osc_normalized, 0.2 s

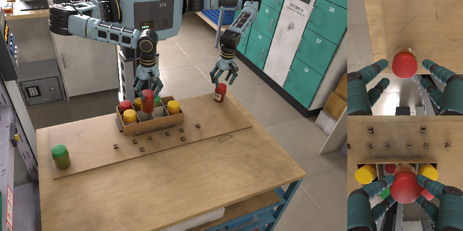R 457 -169 194, 0 -1 -100, -6 -100 1, 32, tips 19 -24 130, 19 25 131, -19 24 130, -19 -23 130. L 405 234 119, 0 0 -100, -6 -100 0, 55, tips 19 35 131, 19 -36 131, -19 -36 131, -19 36 131. Base. Camera 1296 -496 855, -67 36 -65, 43 90 5

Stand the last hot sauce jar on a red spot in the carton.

[-0.021, 0.164, -0.002, 0.000, 0.000, 0.000, 0.69, 0.000, 0.000, 0.000, 0.000, 0.000, 0.000, 0.000, 0.000, 0.000, 0.000, 0.000, 0.000, -0.001, 0.004, 0.000, -0.003, 0.000, 0.000, 0.02, 0.000, 0.000, 0.000, 0.000, 0.000, 0.000, 0.000, 0.000, 0.000, 0.000, 0.000, 0.000, 0.000, 0.000, 0.000]
